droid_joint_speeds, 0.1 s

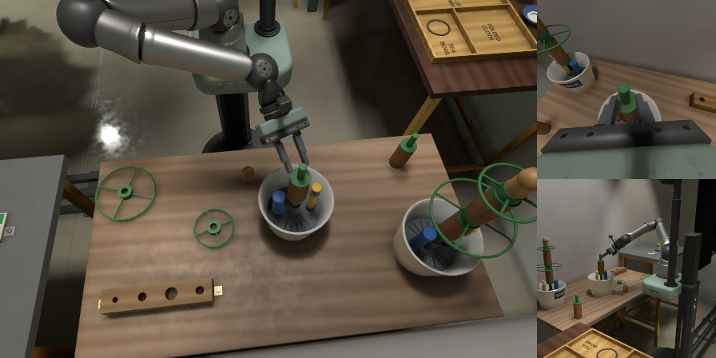R joints 52 65 93 138 53 -57 86, 520 161 307, 73 31 -61, 39 -92 0, 32. Torso joints 594. Camera 891 48 980, -45 6 -89, 10 99 1

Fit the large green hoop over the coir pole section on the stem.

[0.52, -0.08, 0.28, 0.18, 0.21, -0.14, 0.05, 0.71, 0.008]
